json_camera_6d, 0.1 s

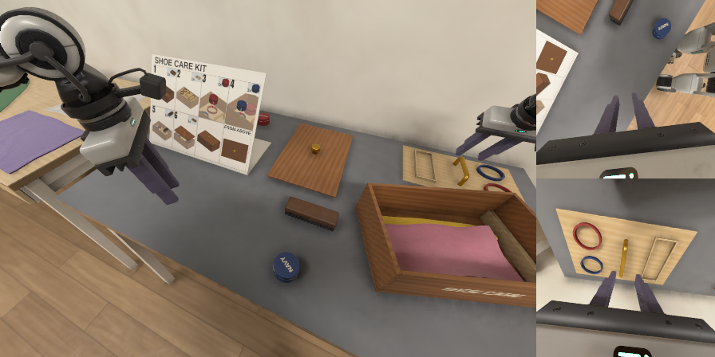R 596 -75 604, 18 34 92, -91 -30 28, 44. L -196 24 415, 17 65 74, 24 70 -67, 30. Base. Head 0 46. Camera 474, 0 -69 -72
{"right": {"position": [0.596, -0.075, 0.604], "rotation": [-0.373, 0.892, -0.257, -0.911, -0.299, 0.283], "gripper": 0.044}, "left": {"position": [-0.196, 0.024, 0.415], "rotation": [0.954, -0.295, 0.042, 0.245, 0.696, -0.675], "gripper": 0.030}, "base": [0.000, 0.000, 0.000], "head": [0.000, 0.804]}

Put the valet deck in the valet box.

{"right": {"position": [0.607, -0.072, 0.607], "rotation": [-0.371, 0.893, -0.254, -0.911, -0.298, 0.284], "gripper": 0.044}, "left": {"position": [-0.196, 0.024, 0.414], "rotation": [0.954, -0.295, 0.041, 0.245, 0.696, -0.675], "gripper": 0.030}, "base": [0.000, 0.000, 0.000], "head": [0.000, 0.804]}
